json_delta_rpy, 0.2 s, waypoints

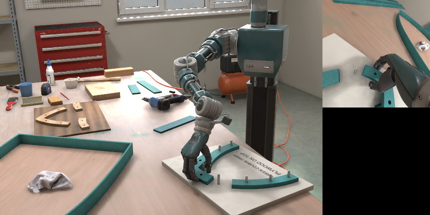R 740 -22 39, -4 22 -98, 88 -46 -13, 46, tips 15 16 125, 24 77 125, 6 78 125, -10 40 66, -22 39 60. Base. Camera 1854 390 684, -85 -42 -32, -43 90 -4

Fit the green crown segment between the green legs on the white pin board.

{"arm": {"position": {"x": 0.2, "y": -0.2, "z": 0.5}, "rotation": {"roll": 0.3, "pitch": -0.4, "yaw": 0.0}, "grip": 0.47, "thumb": {"thumb_x": 0.1, "thumb_y": 1.9, "thumb_z": 0.0}, "index": {"index_x": 0.0, "index_y": -1.5, "index_z": 0.0}, "middle": {"middle_x": 0.0, "middle_y": -1.0, "middle_z": 0.0}, "ring": {"ring_x": 0.1, "ring_y": 0.0, "ring_z": -0.5}, "little": {"little_x": 0.4, "little_y": 0.1, "little_z": -1.6}}, "base": {"forward": 0.0, "left": 0.1, "turn_left": 0.0}}
